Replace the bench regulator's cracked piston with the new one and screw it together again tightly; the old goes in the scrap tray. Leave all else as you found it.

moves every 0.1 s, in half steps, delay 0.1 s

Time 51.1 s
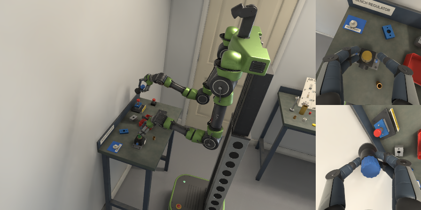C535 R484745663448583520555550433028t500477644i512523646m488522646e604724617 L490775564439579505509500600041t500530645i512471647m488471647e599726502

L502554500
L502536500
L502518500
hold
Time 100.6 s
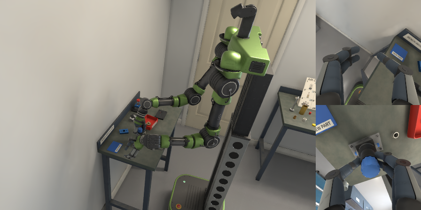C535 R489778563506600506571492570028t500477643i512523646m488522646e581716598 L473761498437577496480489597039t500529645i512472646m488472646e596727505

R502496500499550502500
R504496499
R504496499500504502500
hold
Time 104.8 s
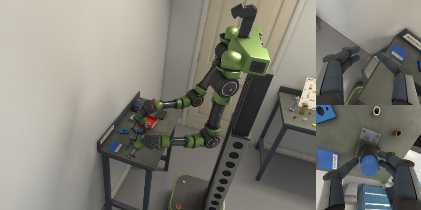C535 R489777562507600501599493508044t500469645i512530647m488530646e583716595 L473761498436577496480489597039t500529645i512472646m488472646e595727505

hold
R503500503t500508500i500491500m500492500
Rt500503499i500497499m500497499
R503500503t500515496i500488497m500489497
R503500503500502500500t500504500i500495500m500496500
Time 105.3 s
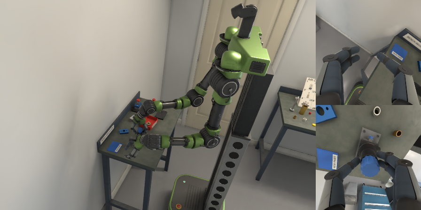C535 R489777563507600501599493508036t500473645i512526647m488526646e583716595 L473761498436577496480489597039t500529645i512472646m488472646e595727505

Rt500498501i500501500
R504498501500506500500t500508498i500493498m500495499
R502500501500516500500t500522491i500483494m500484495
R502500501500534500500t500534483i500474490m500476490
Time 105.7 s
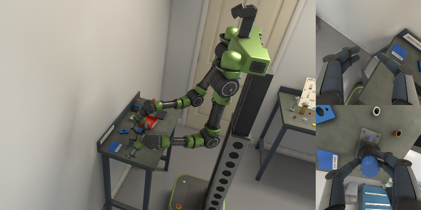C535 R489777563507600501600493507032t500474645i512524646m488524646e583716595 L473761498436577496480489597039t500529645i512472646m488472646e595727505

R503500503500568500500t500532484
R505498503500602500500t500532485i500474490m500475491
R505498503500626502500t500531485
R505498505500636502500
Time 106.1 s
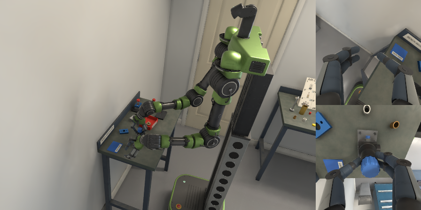C535 R489778563507600498596492474028t500477644i512523646m488522645e582715593 L473761498436577496480489597039t500529645i512472646m488472646e595727505

R505498505500640502500m500476490
R505498505500640502500
R505498503500640500500
R505498503502640500500
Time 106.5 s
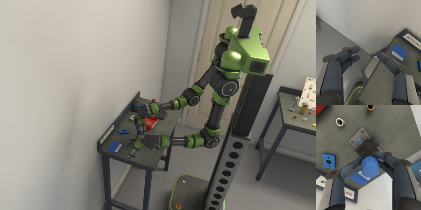C535 R489778563503600493548493413028t500477643i512523646m488522646e574709588 L473761498436577496480489597039t500529645i512472646m488472646e595727505

R505498503500638500500
R505498503500638500500
R505498503500638498500
R504498501500640498500
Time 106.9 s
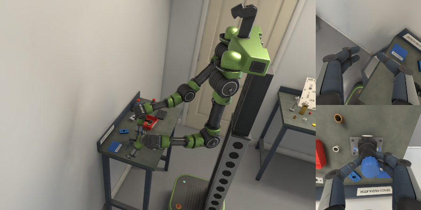C535 R489778563497600493470492405028t500477643i512523646m488522646e563699584 L473761498436577496480489597039t500529645i512472646m488472646e595727505

R504498501500640498500
R504498501498640500500
R504498501498638500500
R504498501498640500500
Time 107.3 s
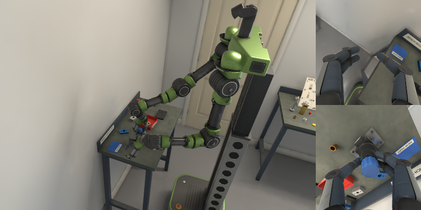C535 R489778563493600498410493457028t500477644i512523646m488522645e554690585 L473761498436577496480489597039t500529645i512472646m488472646e595727505

R504498501498640500500
R504498501496640501500
R502498500496640501500
R502498500496640501500
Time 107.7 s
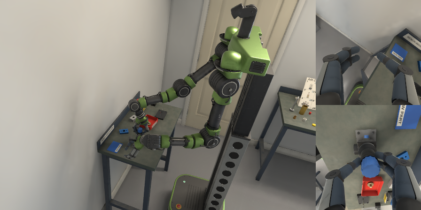C535 R490778563493600504407492535028t500477643i512523646m488522646e557696591 L473761497436577496480489597039t500529645i512472646m488472646e595727505

R502498500496640501500
R502498501497640503500
R500498502499640502500
R500496502499640502500
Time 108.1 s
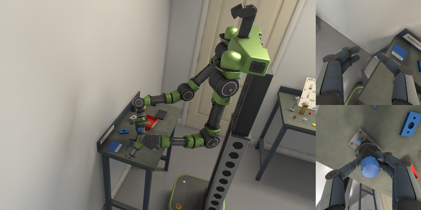C535 R490778563497600508462492592028t500477643i512523646m488522645e567706596 L473761498436577496480489597039t500529645i512472646m488472646e596727505

R500496502499640502500
R500496502497636505500
R500496502497622505500
R503496503499602504500
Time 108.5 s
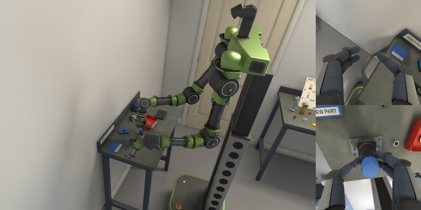C535 R489778562504600508540492591028t500477644i512523646m488522646e578714598 L473761497437577496480489597039t500529645i512472646m488472646e595727505

R502496501499580504500
R502496501499560504500
R502496501499538502500
R503496503500520502500
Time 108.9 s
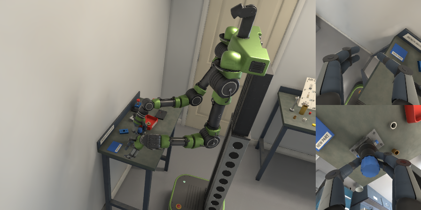C535 R489778563506600504580493560028t500477644i512522646m488522645e583716598 L473761498436577496480489597039t500529645i512472646m488472646e596727505

hold
hold
hold
Rt500524490i500480493m500481493
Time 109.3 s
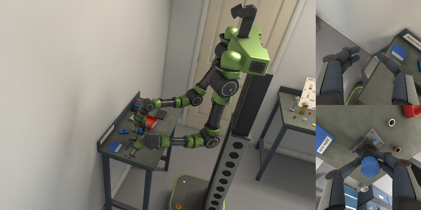C535 R489778563506600504584493555028t500477644i512523646m488522645e583716597 L473761498436577496480489597039t500529645i512472646m488472646e596727505

R505496503500502502500t500508497i500493498m500493498
R505496503500492502500t500499500i500501500m500501500
R504496501500476500500t500498500i500502500m500502500
R504498501500438500500t500498500i500504500m500504500
R502498501500402500500t500498500i500504500m500504500
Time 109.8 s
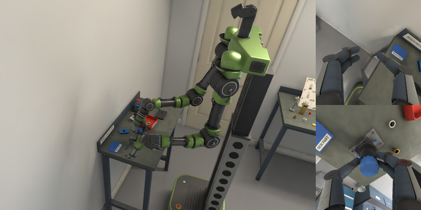C535 R489778563506600505578493562034t500473644i512524646m488523646e583716598 L473761498436577496480489597039t500529645i512472646m488472646e596727505

R503498503500374500500
R500496502498370500500m500502500
R502498500498406500500
R502496500498450500500
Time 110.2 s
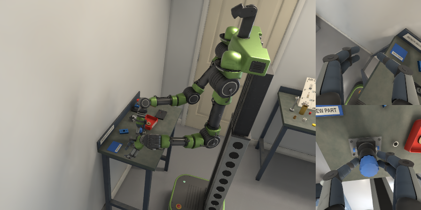C535 R490778563502600508521492597039t500471644i512528646m488527646e577713598 L473761498436577496480489597039t500529645i512472646m488472646e595727505

R502498500498484500500i500502500m500502500
Rt500499501m500503501
R502498501t500498501
Rt500498501
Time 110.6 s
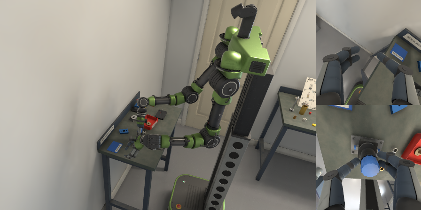C535 R490778563500600507508493599041t500471644i512529646m488529646e574712598 L473761498436577496480489597039t500529645i512472646m488472646e595727505

Ri500501501
Rt500503501i500497501m500496500
Rt500507500i500493500m500493500
R502496501t500509498i500493498m500493498
Rt500503500i500497500m500498500
R502496501500502500500t500499500i500501500m500496500
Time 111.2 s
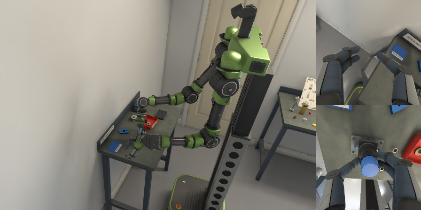C535 R489777563500600507508493599033t500474645i512525646m488525646e574712598 L473761498436577496480489597039t500529645i512472646m488472646e595727505

Rt500511497i500491498m500492498
R502498501500506502500t500525490i500481494m500481494
R502498501500516502500t500530486i500477492m500478492
R500498502500528500500t500524490i500482494m500483494
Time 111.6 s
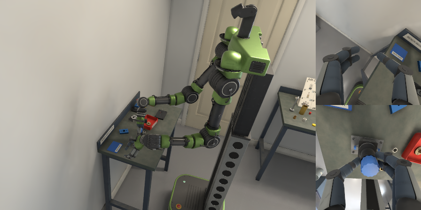C535 R489777563501600507509493599030t500476645i512523646m488522646e574712598 L473761498436577496480489597039t500529645i512472646m488472646e595727505

R500498502500542500500t500525489i500480493m500481493
R500496502500548500500t500528488i500477492m500478492
R500496502499540502500t500531485i500474490m500475490
Rt500532484i500473489m500474489
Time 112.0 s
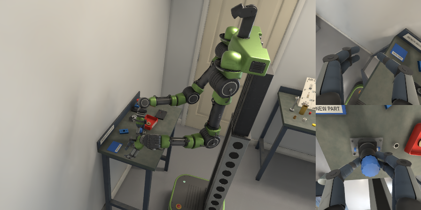C535 R489777562502600507528493596029t500477644i512523646m488522646e577713598 L473761497436577496480489597039t500529645i512472646m488472646e595727505

Ri500474490m500473489
Ri500475490
hold
hold
R504498501500502500500t500517494i500487496m500486496
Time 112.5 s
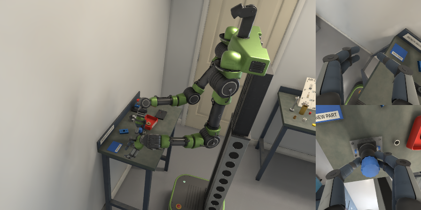C535 R489777563502600506537493593028t500477644i512522646m488523646e578714598 L473761498436577496480489597039t500529645i512472646m488472646e595727505

R505498503500500500500t500499500i500499500m500499500
R504498501500496500500t500498500i500501500m500501500
R504494501500492500500t500498500i500503500m500502500
R504472501500488500500t500498500i500504500m500504500
R502446501500484500500t500492501i500509500m500509500
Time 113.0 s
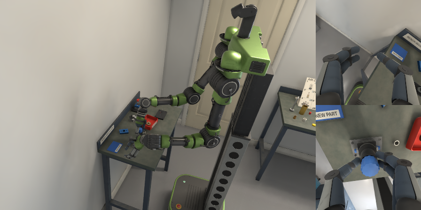C535 R489777563502600507533493594034t500474644i512525646m488525647e578714598 L473761498436577496480489597039t500529645i512472646m488472646e595727505

R502424501499484502500t500485501i500513500m500513500
R505416503498486507500t500488501m500511500
R509422510493500514500
R515432519489514521500
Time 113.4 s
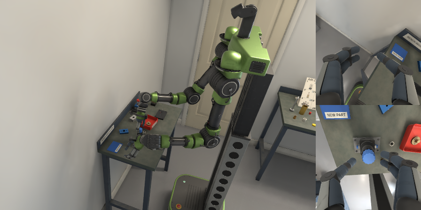C535 R489765563499600506525495597058t500461645i512537646m488537647e578714599 L473761498436577496480489597039t500529645i512472646m488472646e595727505

R523450533484526527500
R532464544482530527500
R537478557482532527500
R541486564482532527500
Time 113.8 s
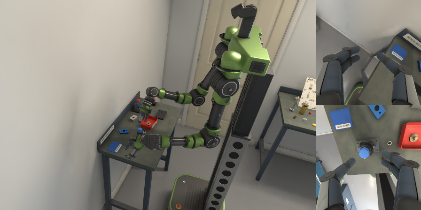C535 R492757568484599498538508592061t500460645i512538646m488538647e589720603 L473761498436577496481489597039t500529645i512472646m488472646e595727505

R544492567484532529500
R544492569484532529500
R544492569484532527500
R544494567484532527500
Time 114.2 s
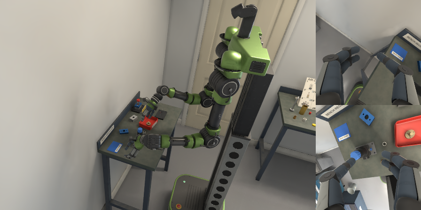C535 R499755579467594493552524582061t500460645i512538646m488538647e607725608 L473761498436577496481489597039t500529645i512472646m488472646e595727505

R541494564484532527500
R540496560485530524500
R533494549489524521500
R526496537491518515500
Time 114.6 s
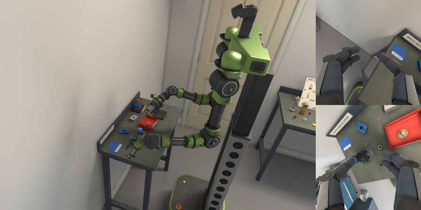C535 R505754590453588491561540568061t500460645i512538646m488538647e626727611 L473761498436577496481489597039t500529645i512472646m488472646e595727505

R514498523496510509500
R507498511
hold
hold
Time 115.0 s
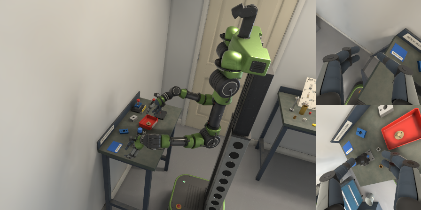C535 R507753594447585492563545563061t500460645i512538646m488538647e633726611 L473761498436577496480489597039t500529645i512472646m488472646e595727505

hold
hold
hold
hold
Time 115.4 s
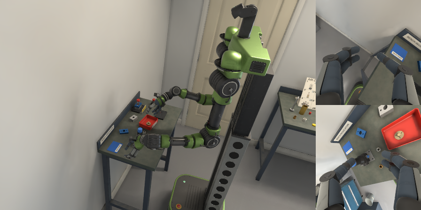C535 R507753594447585492563545563061t500460645i512538646m488538647e633726611 L473761498436577496480489597039t500529645i512472646m488472646e595727505

hold
hold
hold
hold
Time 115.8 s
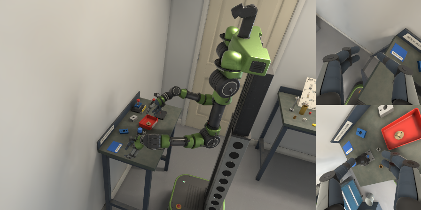C535 R507753594447585492563545563061t500460645i512538646m488538647e633726611 L473761498436577496480489597039t500529645i512472646m488472646e595727505

done
